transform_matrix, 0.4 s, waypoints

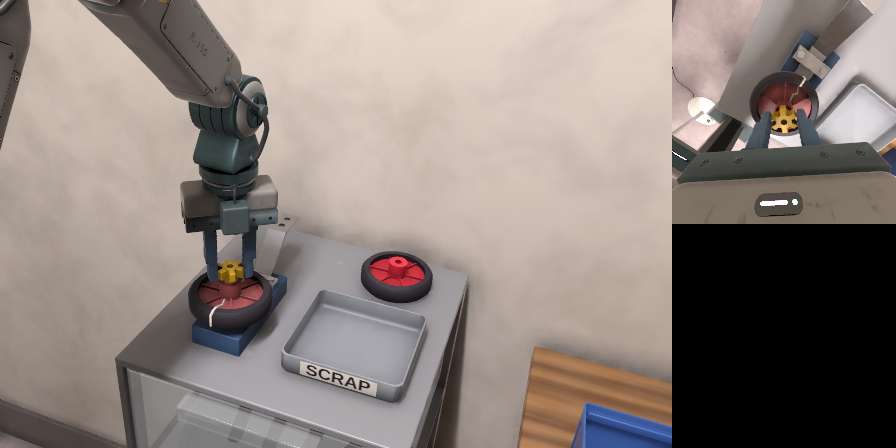R 497 73 983, -1 0 -100, 81 -58 -1, 34. Camera -10 -425 1475, 72 48 -51, 59 -81 7
matrix: 0.580 0.815 -0.009 0.497 0.815 -0.580 -0.002 0.073 -0.007 -0.006 -1.000 0.983; gripper: 0.034

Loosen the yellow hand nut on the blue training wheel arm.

matrix: 0.242 0.970 -0.008 0.498 0.970 -0.242 -0.005 0.073 -0.007 -0.007 -1.000 0.983; gripper: 0.029
